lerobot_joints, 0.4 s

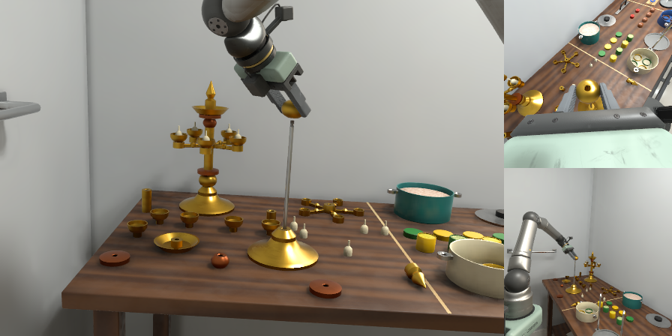R joints -27 30 -27 88 -35 73 -72, 580 -87 292, -3 -73 -68, -100 4 0, 44. Torso joints 480. Base. Camera -4 566 376, 71 -67 -23, -68 -73 5
{"j1.pos": -27.0, "j2.pos": 30.1, "j3.pos": -27.0, "j4.pos": 88.2, "j5.pos": -35.3, "j6.pos": 72.7, "j7.pos": -71.9, "grip.pos": 40, "t1.pos": 480.1, "forward.pos": 0.0, "left.pos": 0.0, "turn_left.pos": 0.0}

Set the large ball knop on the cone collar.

{"j1.pos": -27.0, "j2.pos": 30.7, "j3.pos": -26.9, "j4.pos": 89.1, "j5.pos": -35.4, "j6.pos": 71.6, "j7.pos": -70.9, "grip.pos": 31, "t1.pos": 480.2, "forward.pos": 0.0, "left.pos": 0.0, "turn_left.pos": 0.0}
